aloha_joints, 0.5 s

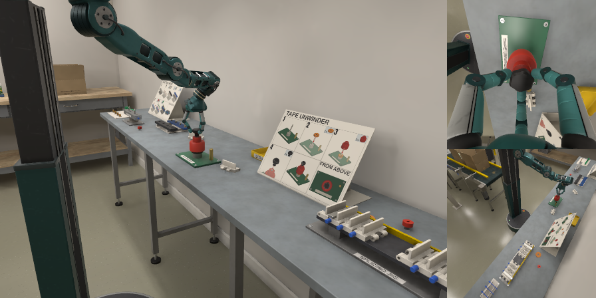R joints -36 56 28 30 -111 51, 460 345 147, 0 0 -100, 98 -19 0, 39, tips 0 -28 152, 25 14 152, -23 13 152. Torso joints 830. Base. Camera 161 -1123 517, 27 92 -30, 96 -28 0
[-0.635, 0.974, 0.489, 0.531, -1.930, 0.893, 0.26, 0.000, -0.028, 0.152, 0.025, 0.014, 0.152, -0.023, 0.013, 0.152, 0.830, 0.000, 0.000, 0.000]

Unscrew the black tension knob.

[-0.609, 0.800, 0.852, 0.679, -1.852, 1.358, 0.31, 0.000, -0.031, 0.153, 0.028, 0.016, 0.153, -0.026, 0.016, 0.153, 0.830, 0.000, 0.000, 0.000]
